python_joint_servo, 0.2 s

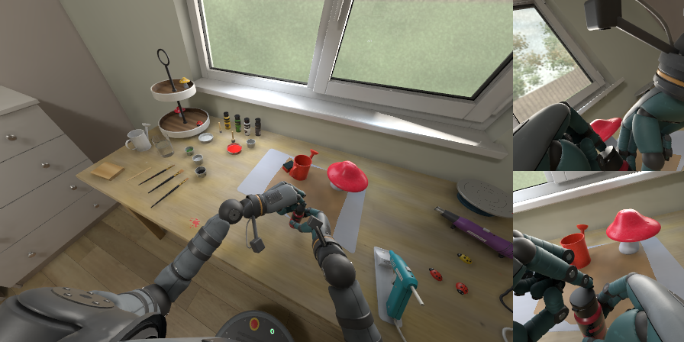R joints -5 12 -26 121 -7 -56 80, 436 -27 75, 36 65 -67, 86 -50 -2, 27, tips 15 23 124, 24 66 125, 7 66 125, -10 43 56, -22 42 51. L joints 5 16 -20 113 59 -41 -38, 445 -22 136, 42 -54 -73, -46 57 -68, 0, tips 21 -44 80, 16 -57 127, 6 -44 75, -10 -40 67, -22 -39 60. Torso joints 701. Camera 130 24 593, 66 20 -72, 29 -96 0
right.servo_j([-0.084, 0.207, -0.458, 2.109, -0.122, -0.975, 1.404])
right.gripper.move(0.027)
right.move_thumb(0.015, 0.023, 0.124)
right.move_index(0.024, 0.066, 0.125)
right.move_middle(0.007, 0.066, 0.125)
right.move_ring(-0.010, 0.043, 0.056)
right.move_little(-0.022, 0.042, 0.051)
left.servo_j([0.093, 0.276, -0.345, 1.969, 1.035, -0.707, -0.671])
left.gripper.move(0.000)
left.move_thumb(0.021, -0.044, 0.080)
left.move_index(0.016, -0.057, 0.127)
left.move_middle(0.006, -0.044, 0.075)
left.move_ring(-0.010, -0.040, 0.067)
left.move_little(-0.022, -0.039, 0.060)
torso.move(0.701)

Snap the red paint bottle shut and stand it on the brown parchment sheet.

right.servo_j([-0.082, 0.209, -0.455, 2.121, -0.120, -0.977, 1.404])
right.gripper.move(0.012)
right.move_thumb(0.020, 0.060, 0.110)
right.move_index(0.021, 0.046, 0.118)
right.move_middle(0.006, 0.047, 0.117)
left.servo_j([0.084, 0.282, -0.351, 1.954, 1.041, -0.703, -0.686])
left.move_index(0.018, -0.044, 0.123)
left.move_middle(0.006, -0.044, 0.074)
